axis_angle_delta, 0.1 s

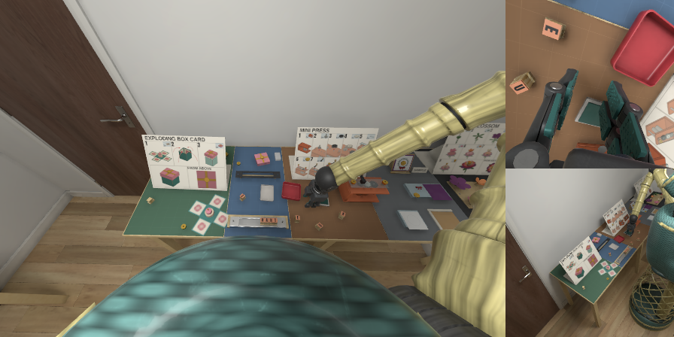R 513 -264 100, 15 -2 -99, 99 1 15, 40. Base. Camera 126 1 819, 62 1 -78, 2 -100 0

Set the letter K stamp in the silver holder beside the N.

position: -1.7 -6.3 -0.1; rotation: 0.07 0.11 -0.99 13.6
base: 0.0 0.0 0.0
